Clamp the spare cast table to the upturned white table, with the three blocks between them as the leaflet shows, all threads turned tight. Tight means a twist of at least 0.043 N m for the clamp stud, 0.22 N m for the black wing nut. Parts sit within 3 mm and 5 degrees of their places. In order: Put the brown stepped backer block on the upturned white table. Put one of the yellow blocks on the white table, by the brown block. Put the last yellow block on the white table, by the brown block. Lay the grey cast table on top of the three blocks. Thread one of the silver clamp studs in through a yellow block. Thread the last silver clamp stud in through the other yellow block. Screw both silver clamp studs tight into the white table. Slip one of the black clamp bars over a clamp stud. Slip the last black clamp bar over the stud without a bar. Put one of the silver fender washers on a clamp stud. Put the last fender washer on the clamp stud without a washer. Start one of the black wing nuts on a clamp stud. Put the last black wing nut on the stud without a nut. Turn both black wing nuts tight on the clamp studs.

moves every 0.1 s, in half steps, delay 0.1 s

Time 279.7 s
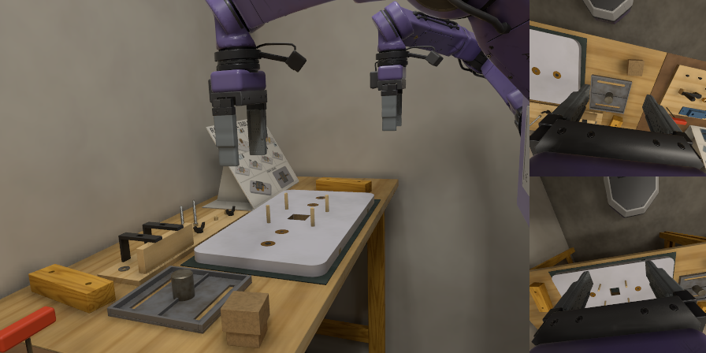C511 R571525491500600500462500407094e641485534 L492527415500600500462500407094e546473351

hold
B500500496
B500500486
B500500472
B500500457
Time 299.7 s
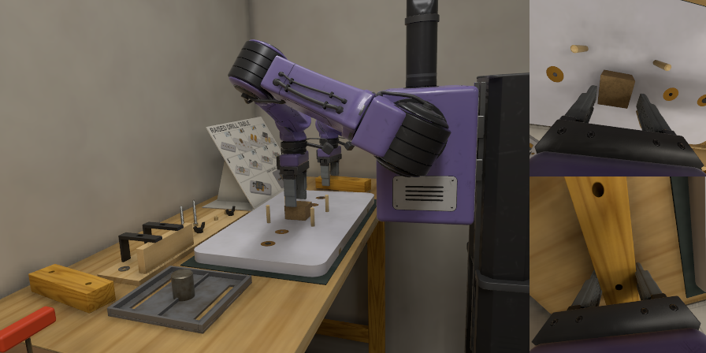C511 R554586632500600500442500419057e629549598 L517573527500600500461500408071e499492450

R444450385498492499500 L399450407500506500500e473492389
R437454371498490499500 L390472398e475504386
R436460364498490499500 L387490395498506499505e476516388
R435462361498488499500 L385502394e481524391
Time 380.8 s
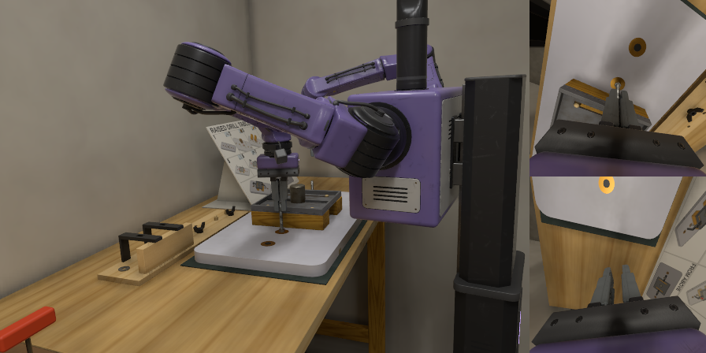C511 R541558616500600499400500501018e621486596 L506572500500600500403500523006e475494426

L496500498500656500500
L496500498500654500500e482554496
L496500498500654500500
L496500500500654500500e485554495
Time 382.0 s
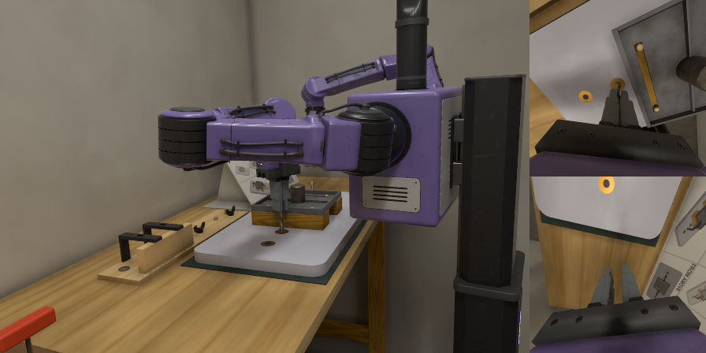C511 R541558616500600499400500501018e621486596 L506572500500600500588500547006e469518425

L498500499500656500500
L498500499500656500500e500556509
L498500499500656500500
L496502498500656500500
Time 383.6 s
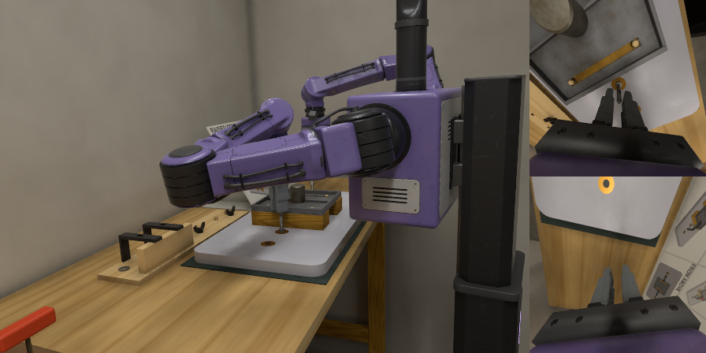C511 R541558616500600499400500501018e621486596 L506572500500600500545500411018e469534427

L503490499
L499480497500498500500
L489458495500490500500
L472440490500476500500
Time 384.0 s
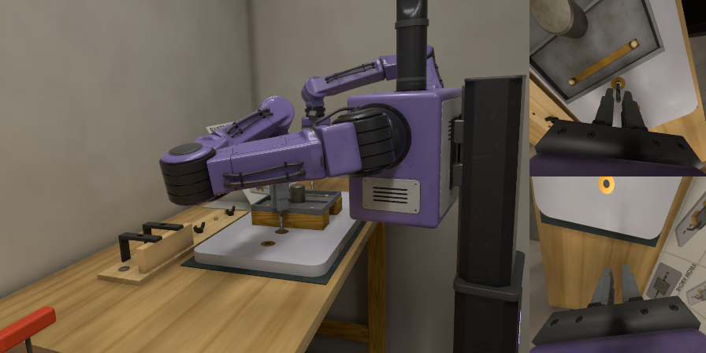C511 R541558616500600499400500501018e621486596 L506570500500600500545500411018e469533427

L438432477500448500500
L404438464500420500500e510450430
L374458453500394500500
L359476448500382500500
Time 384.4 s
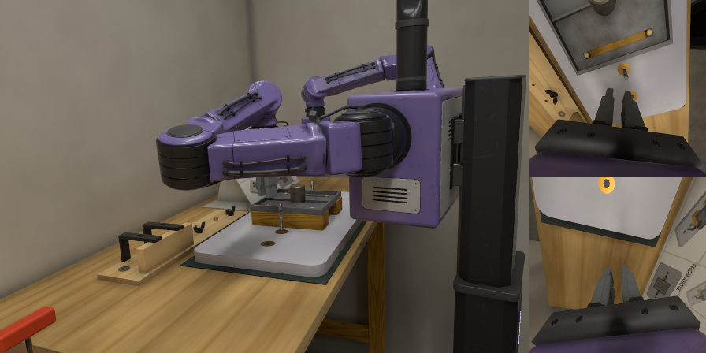C511 R541558616500600499400500501018e621486596 L497561497500600500567500426018e469525422

L352494445500374500500
L350502444500372500524
L351508442499372502500e522492440
L349512441499372502500e519498452
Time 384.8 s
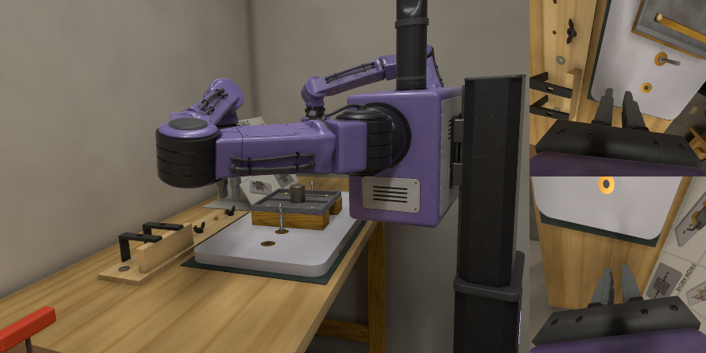C511 R541558616500600499400500501018e621486596 L475560489501600500598500481036e472522408

L349514441499374502500e515498467
L348516443499372502500e511500476
L348518443499372502500e505500489
L352520445499376502500
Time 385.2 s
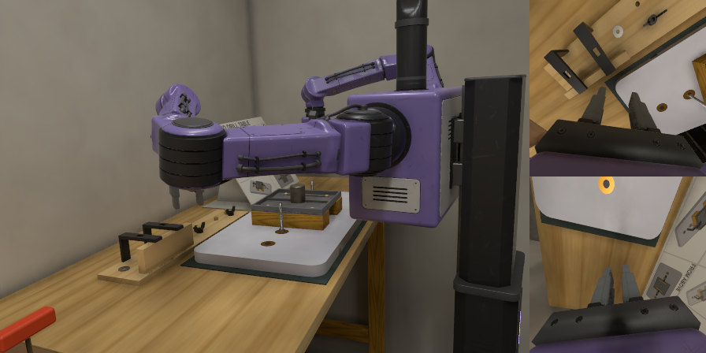C511 R541558616500600499400500501018e621486596 L452562481501600500589500546042e475521402

L367526449499388502500
L388532456499406502500
L424536470499436502500
L456534485499464502500
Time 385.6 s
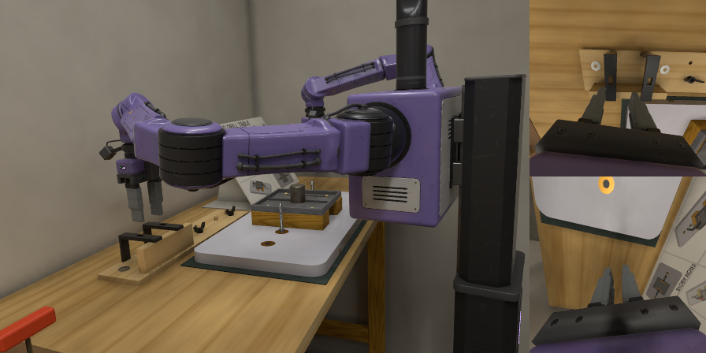C511 R541558616500600499400500501018e621486596 L432565473501600500549500587042e475521402

L483526494
L496516500
hold
hold
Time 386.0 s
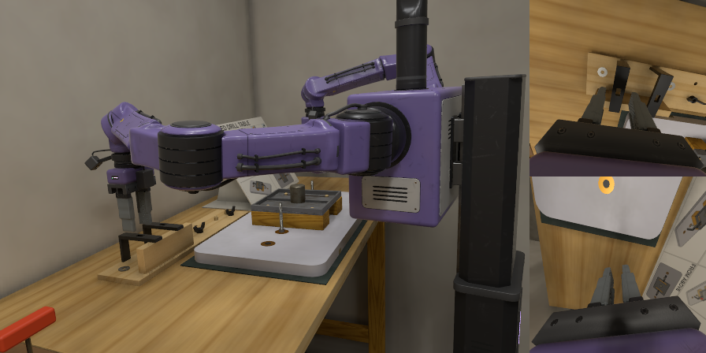C511 R541558616500600499400500501018e621486596 L429569472500600500539500592042e474522402

hold
hold
L502516501
L502532501
L502546501
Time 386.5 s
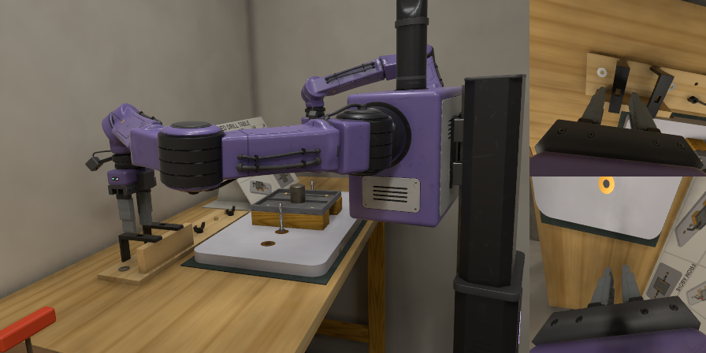C511 R541558616500600499400500501018e621486596 L429570472500600500540500592042e474522402

L502548501
L502536501
hold
L501510498
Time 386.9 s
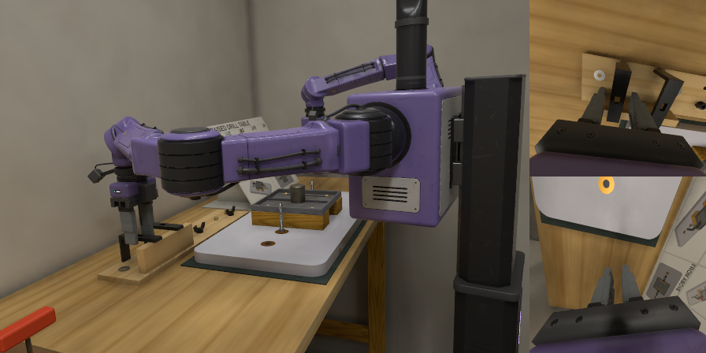C511 R541558616500600499400500501018e621486596 L429577473500600500540500592042e474524402

hold
hold
L500500500500500500460
L500500500500500500460
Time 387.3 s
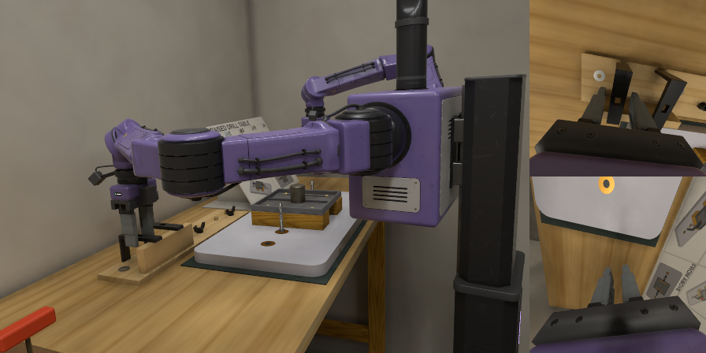C511 R541558616500600499400500501018e621486596 L429578472500600500540500592042e475524402

L500500500500500500460
L500500500500500500490
L500500500500500500490
L500500500500500500490
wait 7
L501498498
hold
hold
L500490500
L502480501e498500499
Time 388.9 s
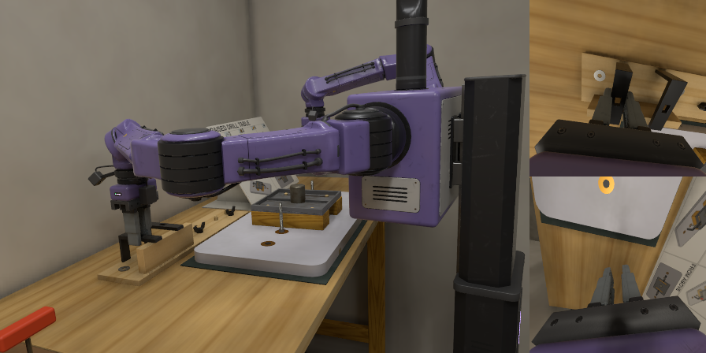C511 R541558616500600499400500501018e621486596 L429578472500600500540500592024e475524402

L504460502500498500500e499496502
L511440505500494500500
L534416513500480500500
L560404522500466500500
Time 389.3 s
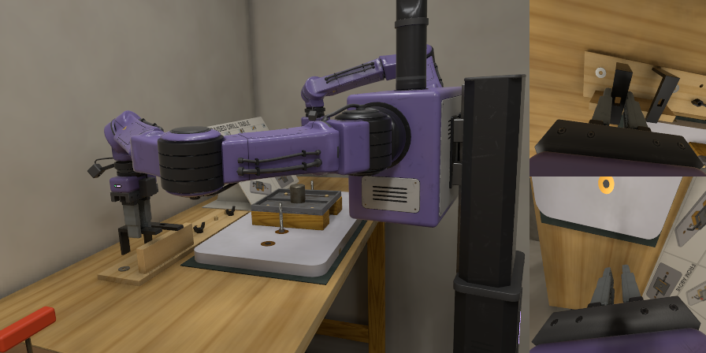C511 R541558616500600499400500501018e621486596 L430572472500600500538500592024e475524402

L593414533500448500500
L615432541500434500500
L630458547500424500500
L637478551500418500500e502470505
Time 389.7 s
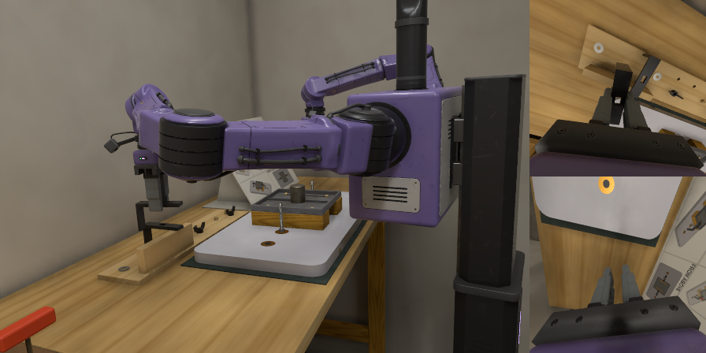C511 R541558616500600499400500501018e621486596 L443560477500600500513500599024e475518401

L644494551500416500500e499474513
L645502552501416498500
L645506552501416498500
L645508552501416498500
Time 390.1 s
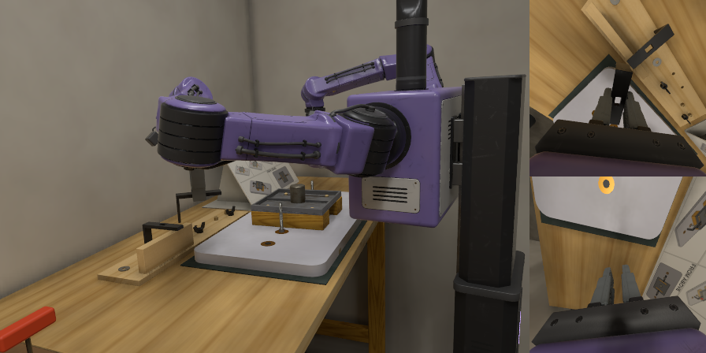C511 R541558616500600499400500501018e621486596 L463558485499600500471500596024e476513402

L645510552501416498500
L645510552500416500500e489454559
L644514551500416500500e490452572
L640518549500418500500e492450582
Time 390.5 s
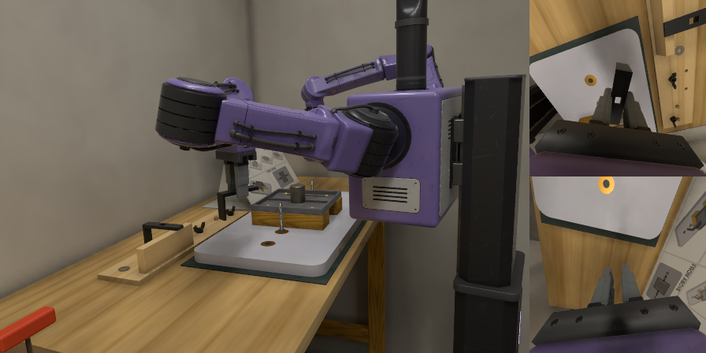C511 R541558616500600499400500501018e621486596 L485560493499600500433500575024e474507408

L625524543501428498500
L603528535501440498500
L569532522501460498500
L538530513
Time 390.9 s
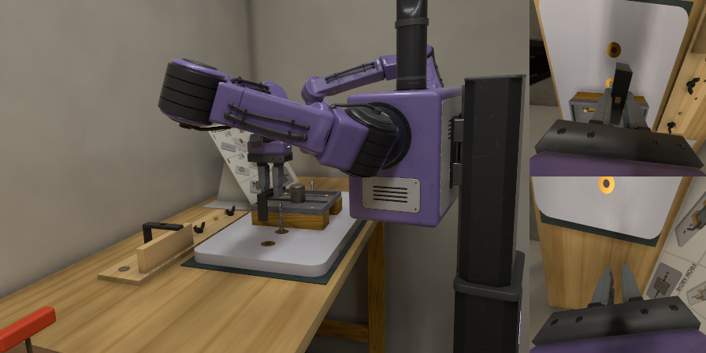C511 R541558616500600499400500501018e621486596 L503563499499600500411500546024e473500420

L517524506
L505514502
hold
hold
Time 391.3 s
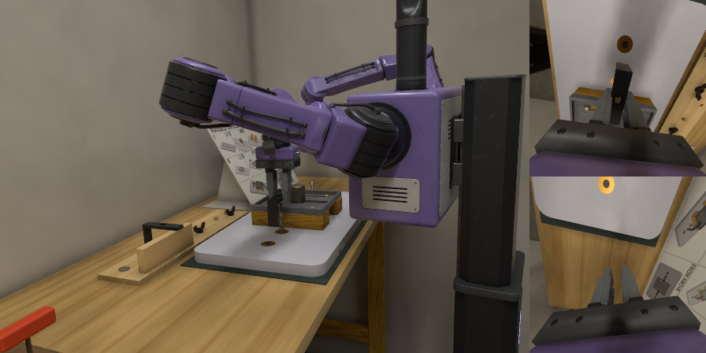C511 R541558616500600499400500501018e621486596 L506567500500600500408500540024e473499424

hold
hold
L500502500
L500506500
L501512498
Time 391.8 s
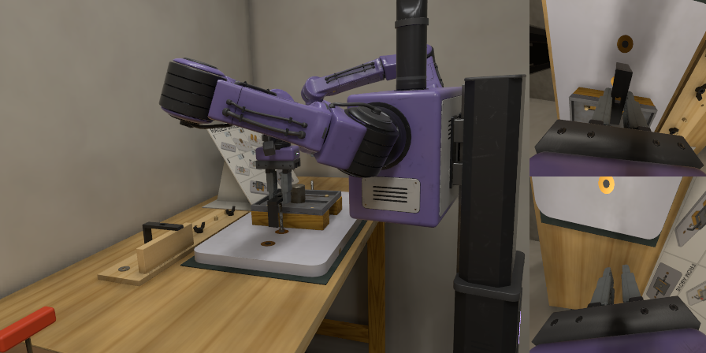C511 R541558616500600499400500501018e621486596 L506567500500600500408500540024e473499424

L501518498
L501526498
L500532500e491524505
L500530500e492524507
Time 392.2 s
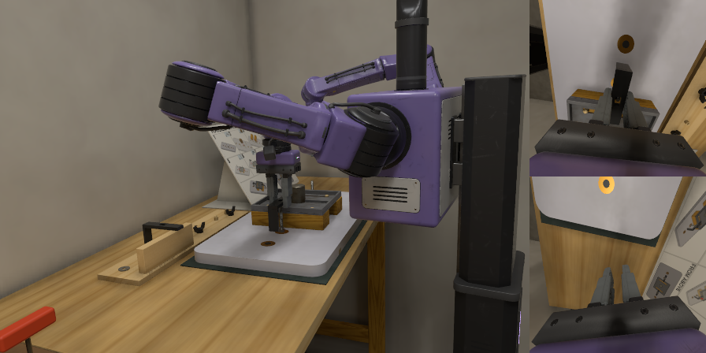C511 R541558616500600499400500501018e621486596 L506570500500600500408500540024e473500424

L500524500e494518504
hold
hold
hold
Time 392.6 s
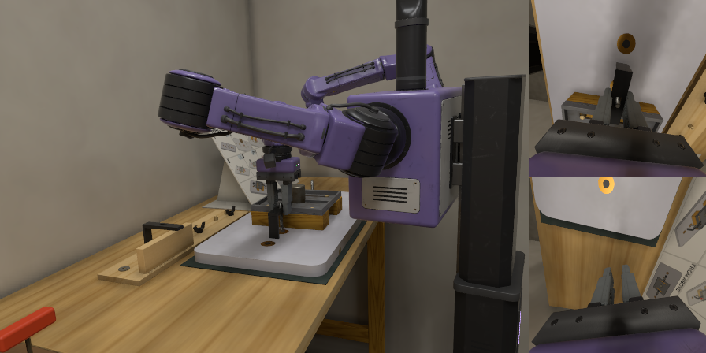C511 R541558616500600499400500501018e621486596 L506574500500600500408500540024e472503425

hold
L500502500500498500514
hold
hold
L500502500500500500500
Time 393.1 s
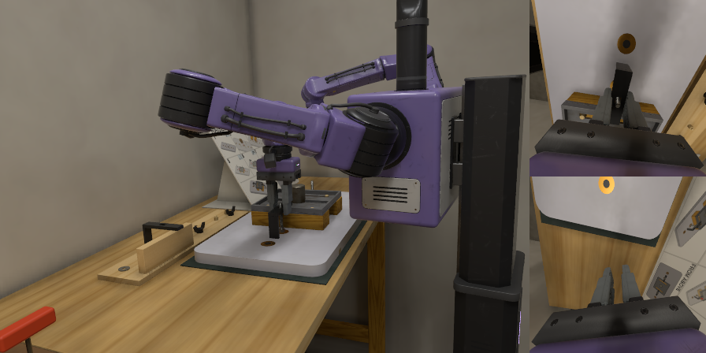C511 R541558616500600499400500501018e621486596 L506574500500600500408500539024e472503425

hold
hold
L500502500
hold
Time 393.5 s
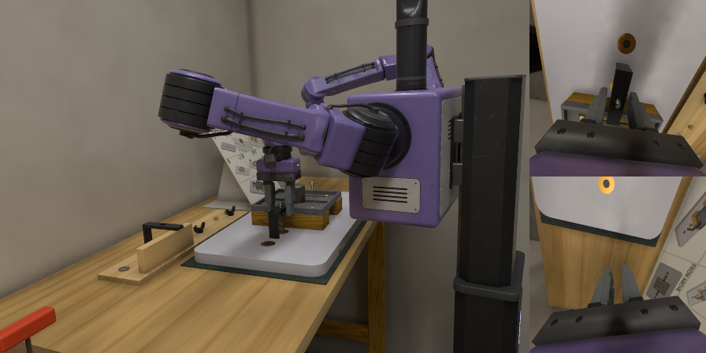C511 R541558616500600499400500501018e621486596 L506574500500600500408500539038e472503425

hold
L500492500
L500480500
L496460498500498500500
L488440497500494500500
L463422494500478500500e517466468
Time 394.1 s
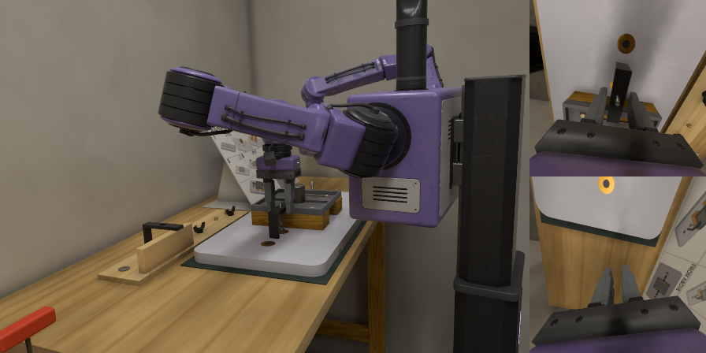C511 R541558616500600499400500501018e621486596 L506572500500600500408500539038e472502425

L434414490500460500500e520468454
L402426485500438500500e520478445
L377448480500424500500e517488446
L361474477500414500500e512500453
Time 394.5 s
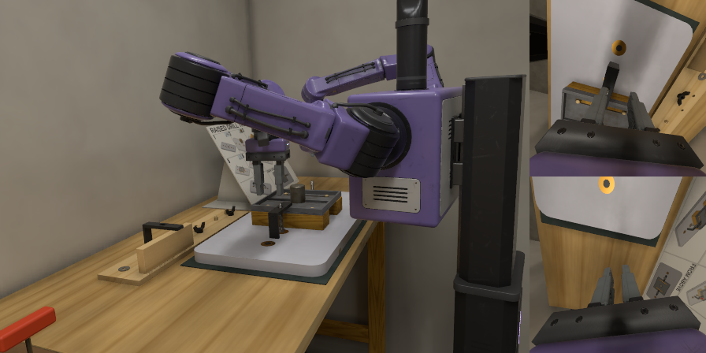C511 R541558616500600499400500501018e621486596 L499560499500600500403500524038e475497419

L355494477500410500504e508506462
L353510476500408500500e503512473
L350518477499408502500e501510483
L350522477499408502500e497512492
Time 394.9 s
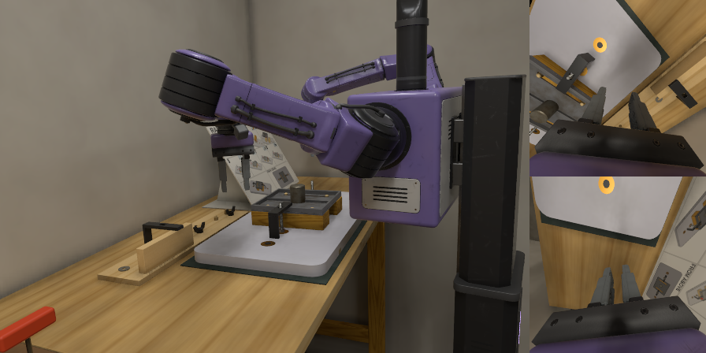C511 R541558616500600499400500501018e621486596 L478557496501600500402501479042e476498412

L351526475499408502500
L351528475499408502500
L356532475499412502500
L373536480499422502500
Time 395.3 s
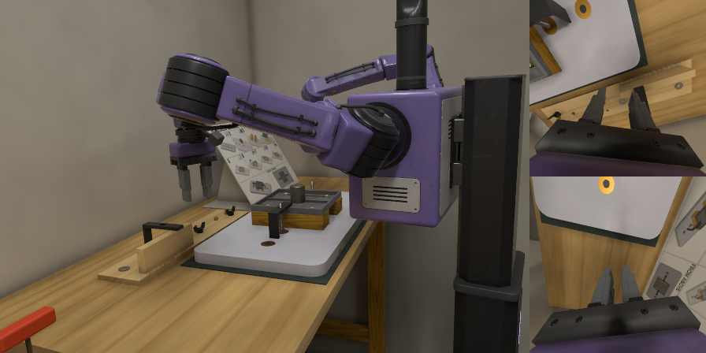C511 R541558616500600499400500501018e621486596 L458560493501600500419501441042e476499411

L397540485499436502500e488518523
L432540489499458502500e490518517
L463536494
L486526498
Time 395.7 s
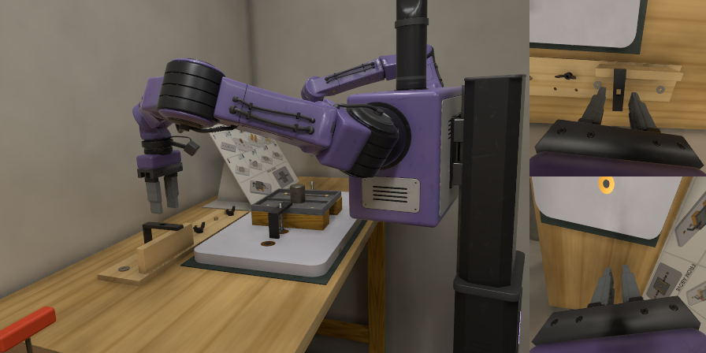C511 R541558616500600499400500501018e621486596 L439565490501600500449500414042e474501415

L496516500
L500508500
hold
hold
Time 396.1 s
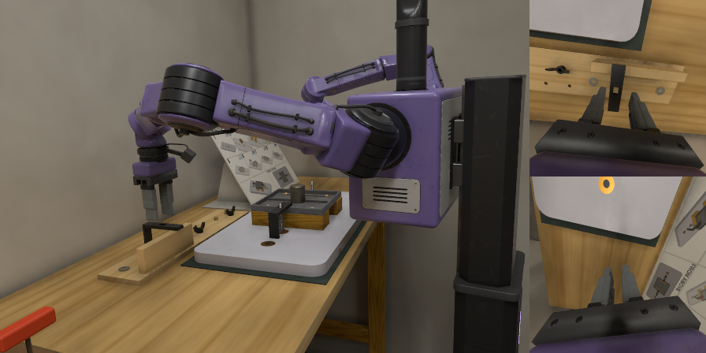C511 R541558616500600499400500501018e621486596 L436569490500600500455500411042e474502416

hold
hold
L501504503500496500500
L503512503500490500500
L502526505500488500500
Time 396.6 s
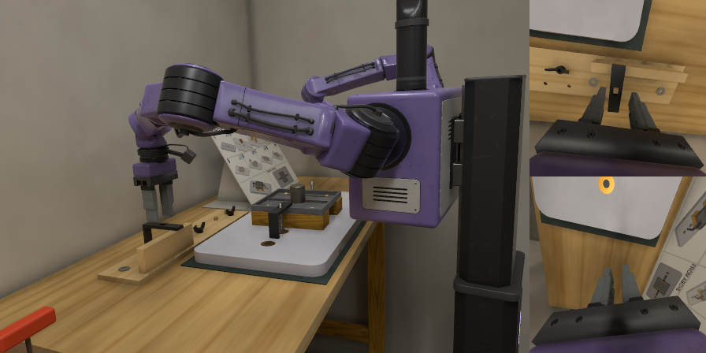C511 R541558616500600499400500501018e621486596 L436569490500600500455500411042e474502416

L503538503500488500500
L501540503
L501536503
L500526500
